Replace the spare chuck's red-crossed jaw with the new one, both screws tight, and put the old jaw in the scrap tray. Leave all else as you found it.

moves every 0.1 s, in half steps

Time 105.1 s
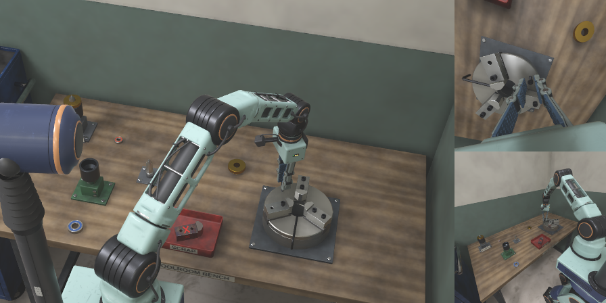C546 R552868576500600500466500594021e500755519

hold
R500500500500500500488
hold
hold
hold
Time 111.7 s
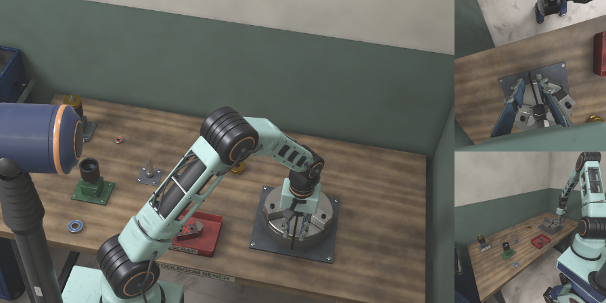C546 R557871531500600500402500520029e509739490

R499522499500500500500
R499544499
R499544499
R500528500
R499512501
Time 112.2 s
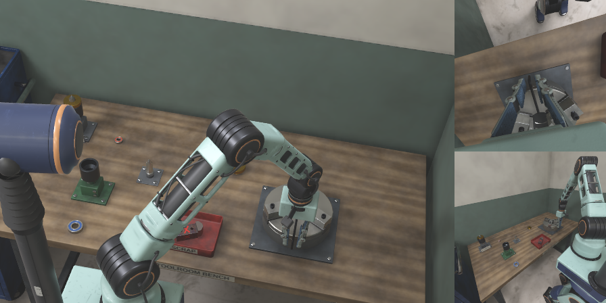C546 R557879531500600500402500520024e512743493

hold
R500500500
R501500499500500500475
hold
R500500500
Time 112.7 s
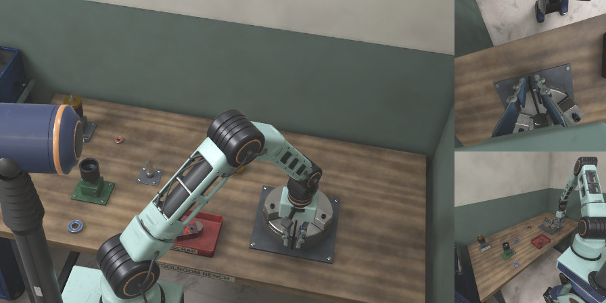C546 R557879531500600500402500520014e512743493

hold
hold
hold
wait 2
R500482500
R500462500
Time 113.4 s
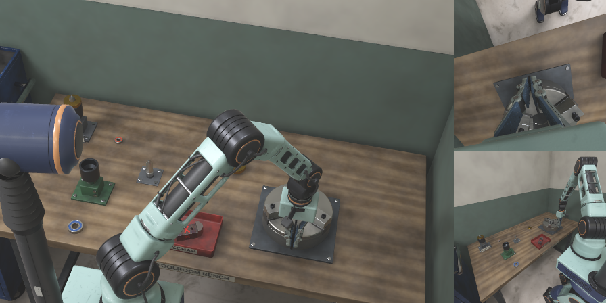C546 R557878531500600500402500520005e511742492

R500440503
R500428506500500500500
R502422517504500499500
R503432530509502498500
R498452548513504496500
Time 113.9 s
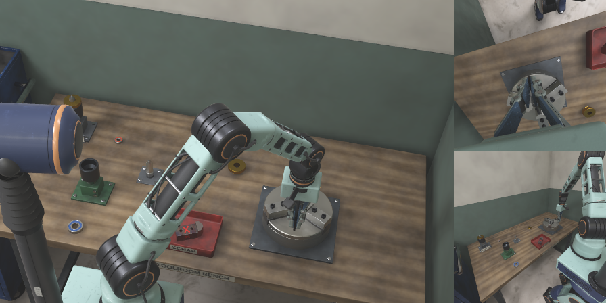C546 R557860534501600504402501520005e504734487

R487472563516504497500
R478488571516502497500
R474496575517502498500
R476502562514502498500
R484502544511502498500
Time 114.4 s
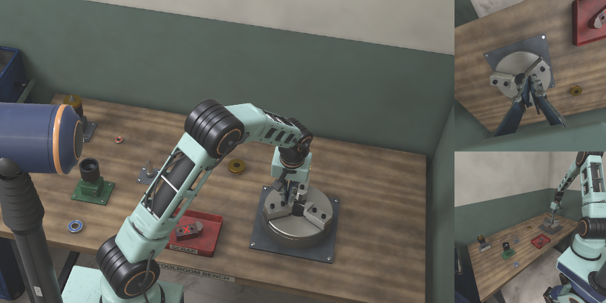C546 R552856552504598517403500523005e501733489

R492500524
hold
hold
hold
R502516496516500497500
